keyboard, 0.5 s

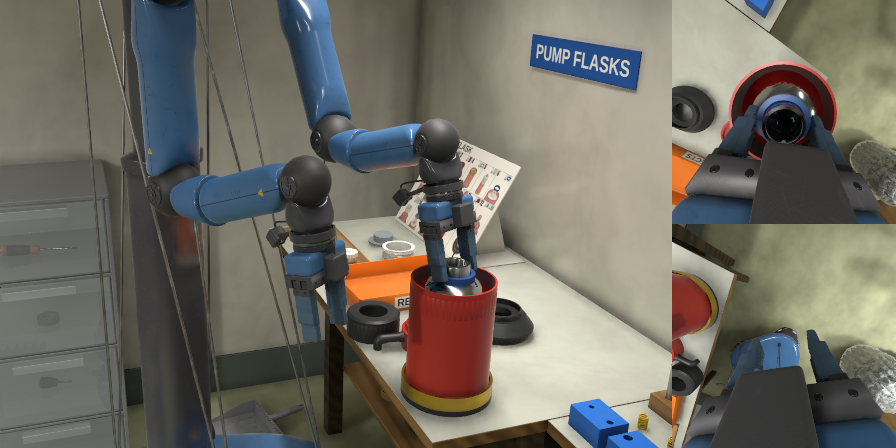R -8 521 1030, 14 99 -10, -57 0 -82, 60. L 214 498 1205, 17 97 -19, -74 0 -67, 69. Base. Camera 735, 1 33 94, 100 -2 0

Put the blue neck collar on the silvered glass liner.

L> z11
